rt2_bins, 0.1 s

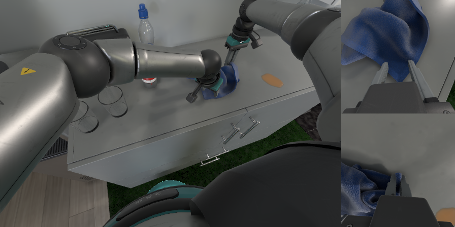R 482 -443 880, -2 -1 -100, 1 -100 1, 7. L 374 -295 880, 27 -41 -87, -84 -54 0, 44. Camera 75 -22 1298, 51 -18 -84, -33 -94 0

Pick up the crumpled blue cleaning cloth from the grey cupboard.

0 128 128 128 128 128 128 236 128 128 127 128 128 128 114
